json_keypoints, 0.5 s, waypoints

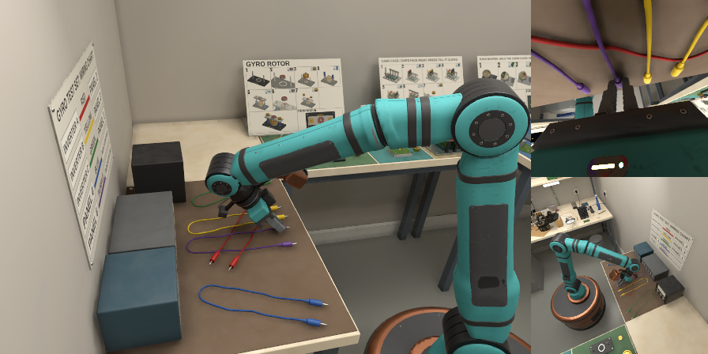R 553 -221 19, -63 -13 -77, 20 -98 0, 12. Base. Camera 638 604 663, -4 -86 -51, -100 3 4
{"arm": {"points": [627.8, -205.0, 111.5, 549.5, -205.1, 19.2, 556.0, -236.1, 19.2]}, "base": [0.0, 0.0, 0.000]}

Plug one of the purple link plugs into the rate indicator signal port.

{"arm": {"points": [629.1, -204.0, 158.5, 553.1, -214.6, 65.7, 558.5, -233.9, 65.6]}, "base": [0.0, 0.1, 0.000]}
